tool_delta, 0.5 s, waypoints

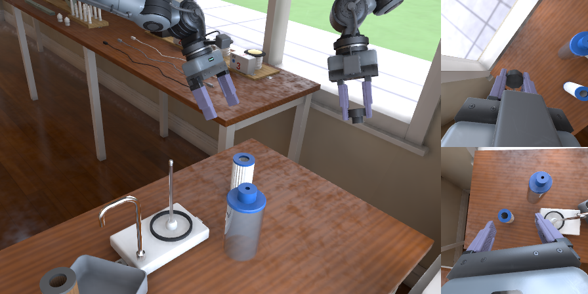R 27 398 818, 44 84 -30, -56 0 -83, 84. L 307 353 731, 15 85 -50, -90 33 28, 34. Base. Camera 1470, 3 53 85, 100 -6 0

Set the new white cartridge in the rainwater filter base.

R456455606506500492500 L500500500500500500467 B500500500
